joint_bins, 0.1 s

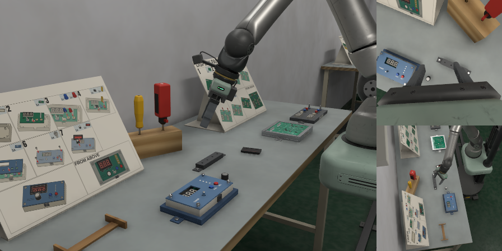R joints 10 24 59 123 -55 33 58, 426 301 155, 35 18 -92, 49 -87 1, 68. Torso joints 490. Base. Camera -90 1128 422, 55 -79 -28, -82 -57 0

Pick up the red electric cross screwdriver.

147 135 139 122 133 130 98 158 128 128 128 128
